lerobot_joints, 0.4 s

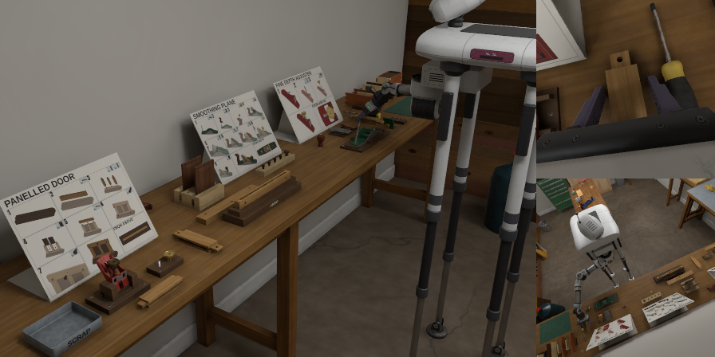R joints 89 85 -100 68 -72 41 -29, 746 -514 16, 65 -1 -76, -2 -100 0, 65. Torso joints 664. Base. Camera -452 2099 931, 51 -76 -41, -83 -56 0
{"j1.pos": 88.6, "j2.pos": 85.2, "j3.pos": -100.4, "j4.pos": 68.0, "j5.pos": -71.9, "j6.pos": 41.4, "j7.pos": -29.3, "grip.pos": 59, "t1.pos": 663.7, "forward.pos": 0.0, "left.pos": 0.0, "turn_left.pos": 0.0}

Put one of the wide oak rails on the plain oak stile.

{"j1.pos": 88.4, "j2.pos": 85.2, "j3.pos": -100.4, "j4.pos": 67.7, "j5.pos": -71.8, "j6.pos": 41.9, "j7.pos": -29.4, "grip.pos": 16, "t1.pos": 663.6, "forward.pos": 0.0, "left.pos": 0.0, "turn_left.pos": 0.0}
